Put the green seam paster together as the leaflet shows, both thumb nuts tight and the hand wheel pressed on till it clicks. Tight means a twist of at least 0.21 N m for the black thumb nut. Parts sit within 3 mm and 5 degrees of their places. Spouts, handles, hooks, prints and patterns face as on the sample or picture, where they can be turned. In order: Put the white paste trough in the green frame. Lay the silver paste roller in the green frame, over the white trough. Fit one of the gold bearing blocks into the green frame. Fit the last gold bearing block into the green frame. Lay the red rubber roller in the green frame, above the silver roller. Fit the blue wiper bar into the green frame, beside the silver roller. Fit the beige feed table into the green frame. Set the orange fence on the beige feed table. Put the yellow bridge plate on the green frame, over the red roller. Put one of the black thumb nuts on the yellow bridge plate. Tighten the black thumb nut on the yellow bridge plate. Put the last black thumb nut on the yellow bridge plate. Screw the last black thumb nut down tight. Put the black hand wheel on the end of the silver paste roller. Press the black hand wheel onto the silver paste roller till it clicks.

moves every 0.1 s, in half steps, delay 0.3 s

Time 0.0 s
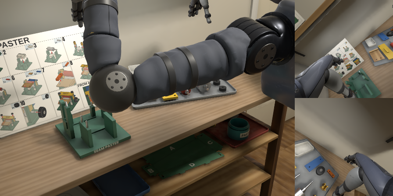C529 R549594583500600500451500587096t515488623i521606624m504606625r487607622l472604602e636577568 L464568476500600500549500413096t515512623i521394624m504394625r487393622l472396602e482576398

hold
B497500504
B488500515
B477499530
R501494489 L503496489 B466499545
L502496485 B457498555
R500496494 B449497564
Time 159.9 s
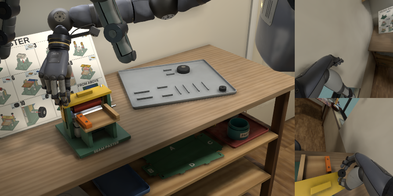C529 R438616464500600500490500400029t515525624i524569625m506568625r490540566l479539559e512561508 L482526321500600500599500489096t515512623i521394624m504394625r487393622l472396602e555533290

hold
hold
R500500500
hold
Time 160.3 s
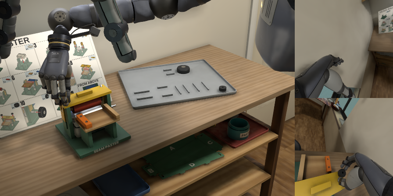C529 R438616464500600500490500400029t515525624i524569625m506569625r490540566l479539559e512562508 L482526320500600500599500489096t515512623i521394624m504394625r487393622l472396602e555533290

Rt500502500i500496500m500497500
Rt500504500i500494500m500496500
R500500500500504500500m500496500
R500500500500508500500t500499500i500494500m500496500
R501500502500512500500i499499499m500496500
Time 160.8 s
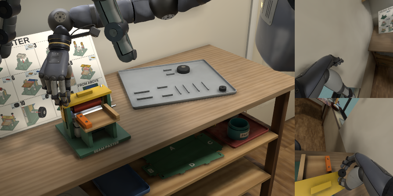C529 R438616464500600500490500400026t515526624i524567626m506567625r490540566l479539559e512562508 L482526320500600500599500489096t515512623i521394624m504394625r487393622l472396602e555533290

R501500502500532500500m500496500
R501500502500556500500t501503500i499496499m500499500
R502500501500572500500t501509498i499493499m500497498r500500498l500500499
R502500501500582500500t502515496i499491498m500495497r500500497l501500497
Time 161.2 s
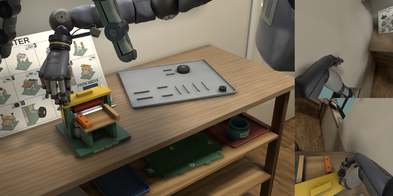C529 R437616464500600500482500402023t514525624i524564626m506563625r490540566l479539559e514564511 L482526320500600500599500489096t515512623i521394624m504394625r487393622l472396602e555533290

R502500501500586500500t502516496i499491498m499492497
R501500502500588500500m499492497r500500497l501501497
R500500500500590500500t502513497r500500497l501501497
R500500500500594500500i498491497
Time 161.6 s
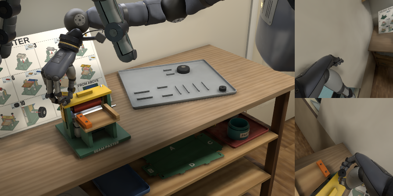C529 R438616464500600500427500432020t514528624i524562626m507564625r490540563l479539557e523569521 L482526321500600500599500489096t515512623i521394624m504394625r487393622l472396602e555533290

R500500500500598500500r500500497l500500498
R500500500500602500500
R502500499502606499500r500501497l500500498
R502500499502606499500
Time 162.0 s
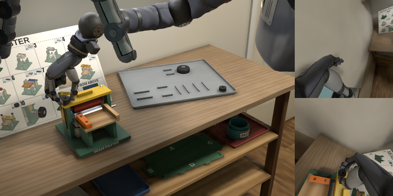C529 R437616464500600500401500485020t514528624i524562626m506564625r490540561l479540554e524574517 L482526320500600500599500489096t515512623i521394624m504394625r487393622l472396602e555533290

R502500499501606498500
R502500499501606498500t503514496r499501499l500501499
R502500499501598498500
R504500499502562499500
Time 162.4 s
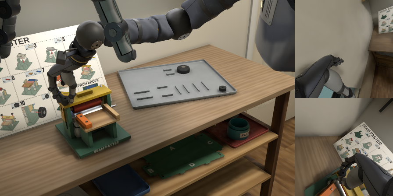C529 R437616464499600499426500567020t514528624i524561625m506563625r490541557l479540552e519578498 L482526320500600500599500489096t515512623i521394624m504394625r487393622l472396602e555533290

Rr500501499l500501499
R504500499499504498500
Rt503511497i499493498m500494497r500501499
R501500498499498498500t501507499i499495499m500496499
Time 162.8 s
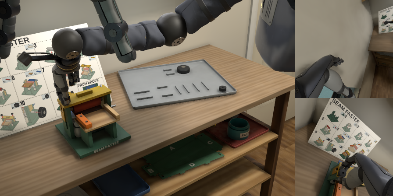C529 R437616464499600500464499593019t514528624i524561625m506563625r490541557l478541552e515575484 L481526320500600500599500489096t515512623i521394624m504394625r487393622l472396602e555533290

R501500498499488498500t500502500i500498500m500499500
R501500498500472500500t499499500i500501500m500501500
R502500499500444500500t500498500i500501500m500502500r500499500e519516561
R500500500500416500500t500497499i500503499m500503499
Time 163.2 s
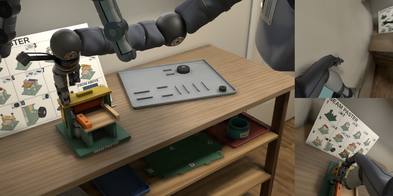C529 R437616464500600500461500592021t515527624i524562626m506564626r490542556l478542551e515575485 L482526320500600500599500489096t515512623i521394624m504394625r487393622l472396602e555533290

R501502502500404500500t500497500
R502502501499402498500m500502500
R502500499499402498500t500501500i500503500m500502500r500500501l500499501e526490586
R500498500498404501500t500501500r500500504
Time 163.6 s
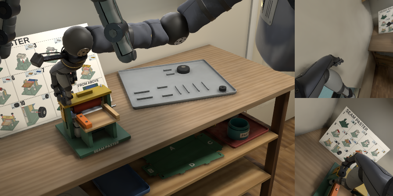C529 R437616464500600500424500565026t515525624i524565626m506566625r490541556l478542551e520578501 L482526320500600500599500489096t515512623i521394624m504394625r487393622l472396602e555533290

R499498502498404501500m500501500r500501505l501498505
R499500502498404501500r500499506l501499504
R499498502498408501500r500500504
R497498503498412501500l501499503
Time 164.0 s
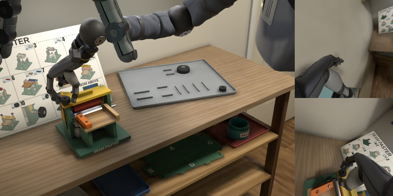C529 R438616464500600501400500497029t515525624i524568625m506568625r490541558l478541552e525575517 L482526320500600500599500489096t515512623i521394624m504394625r487393622l472396602e555533290

R497498503498414499500r500500502e476462502
R497498503498416499500r500500502l500499503
R496496501498414501500
R498498499500410500500r500499501
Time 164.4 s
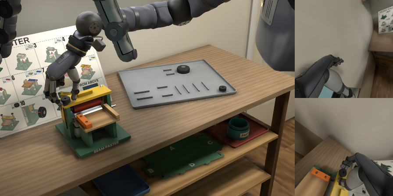C529 R438617464500600501425501434029t515525624i524568625m506569625r490541563l479539557e522568521 L482526321500600500599500489096t515512623i521394624m504394625r487393622l472396602e555533290

R499498498498422501500r500499501l500501501
R501498498498456501500
hold
hold
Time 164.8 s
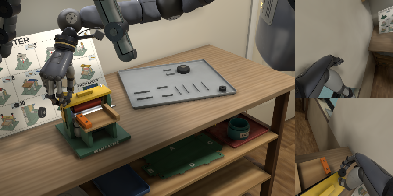C529 R437616464500600500479500402029t515525624i524568625m506569625r490541565l478538559e513562509 L482526321500600500599500489096t515512623i521394624m504394625r487393622l472396602e555533290

hold
hold
R498500501500502500500t500502500i500497500m500498500
R500500500500504500500t500504500i500495500m500495500
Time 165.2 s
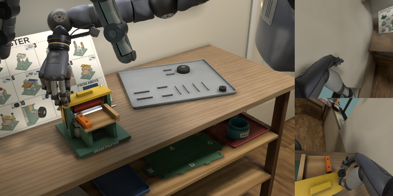C529 R438616464500600499491500400029t515524624i524568625m506569625r490540566l478539560e512561508 L482526321500600500599500489096t515512623i521394624m504394625r487393622l472396602e555533290

R501500502500508500500i500495500
R501500502500514500500t500499500i499495500m500495500
R500500500500536500500i499499500m500495500
R500500500502558499500t501502500i499498500m500499500
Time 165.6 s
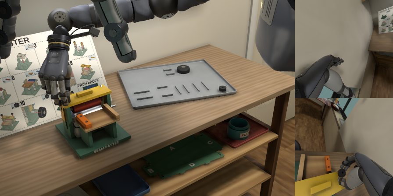C529 R437616464500600500488500401023t514527624i524564626m506565625r490540566l478539560e512561509 L482526320500600500599500489096t515512623i521394624m504394625r487393622l472396602e555533290

R502502501500572500500t502510498i499496498m500497498r500500499l501500499
R501502502500580500500t502515497i499493498m500495497r500500497l501500497
R501500502500584500500t502516496i499492497m500492496
R501500502500584500500i499491498r500500497l501500497
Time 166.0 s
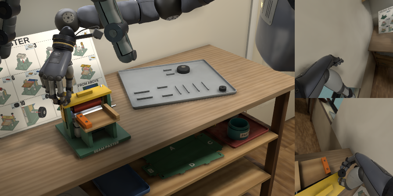C529 R437616464500600500451500413022t514527624i523563626m506564626r490540566l479539559e519566518 L482526320500600500599500489096t515512623i521394624m504394625r487393622l472396602e555533290

R502500499500586500500m499491497r500500497l501500498
R502500499500592500500l500500498
R500500500500598500500r500500497l500500498
R500500500500602500500
